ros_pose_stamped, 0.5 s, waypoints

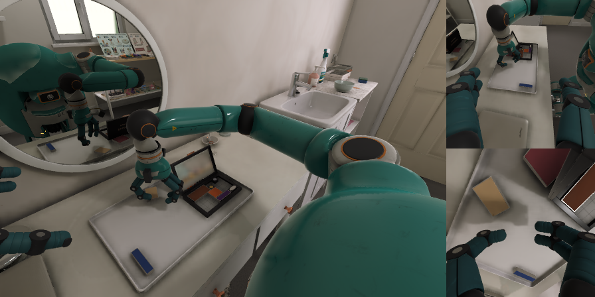R 513 -75 820, -3 -2 -100, -82 -56 4, 42, tips 0 -30 130, 12 29 131, -12 29 131. L 429 169 1055, 7 -84 -54, -100 -3 -8, 126, tips 0 75 145, 12 -74 147, -12 -74 147. Base. Camera 125 177 1266, 49 -70 -52, -80 -59 4
right_pose: {position: {x: 0.5135, y: -0.0747, z: 0.8198}, orientation: {x: 0.884, y: -0.466, z: -0.008, w: 0.017}}
right_gripper: {position: 0.0418}
right_thumb: {thumb_x: 0.0000, thumb_y: -0.0303, thumb_z: 0.1296}
right_index: {index_x: 0.0115, index_y: 0.0286, index_z: 0.1308}
right_middle: {middle_x: -0.0115, middle_y: 0.0287, middle_z: 0.1310}
left_pose: {position: {x: 0.4287, y: 0.1694, z: 1.0554}, orientation: {x: 0.617, y: -0.625, z: 0.367, w: 0.306}}
left_gripper: {position: 0.1261}
left_thumb: {thumb_x: 0.0000, thumb_y: 0.0751, thumb_z: 0.1454}
left_index: {index_x: 0.0115, index_y: -0.0741, index_z: 0.1465}
left_middle: {middle_x: -0.0115, middle_y: -0.0741, middle_z: 0.1465}
base: {forward: 0.0000, left: 0.0000, turn_left: 0.000}

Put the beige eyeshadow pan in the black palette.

right_pose: {position: {x: 0.5736, y: -0.0876, z: 0.8068}, orientation: {x: 0.961, y: -0.274, z: -0.014, w: 0.027}}
right_gripper: {position: 0.0420}
right_index: {index_x: 0.0115, index_y: 0.0287, index_z: 0.1308}
right_middle: {middle_x: -0.0115, middle_y: 0.0288, middle_z: 0.1309}
left_pose: {position: {x: 0.4287, y: 0.1694, z: 1.0555}, orientation: {x: 0.617, y: -0.625, z: 0.367, w: 0.306}}
